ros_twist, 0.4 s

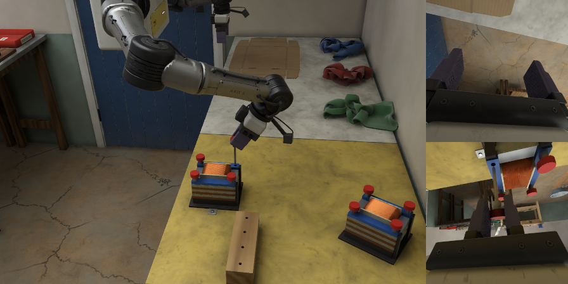R 400 -453 166, -54 2 -84, -4 -100 0, 23. L 263 365 179, 0 0 -100, 0 -100 0, 94. Base. Camera 488 -1437 793, -13 83 -54, 99 13 -4

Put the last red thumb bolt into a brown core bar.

right_twist: {linear: {x: -0.001, y: 0.000, z: -0.027}, angular: {x: 0.00, y: 0.00, z: 0.00}}
right_gripper: {position: 0.000}
left_twist: {linear: {x: 0.000, y: 0.000, z: 0.000}, angular: {x: 0.00, y: 0.00, z: 0.00}}
left_gripper: {position: 0.094}
cmd_vel: {linear: {x: 0.000, y: 0.000}, angular: {z: 0.000}}
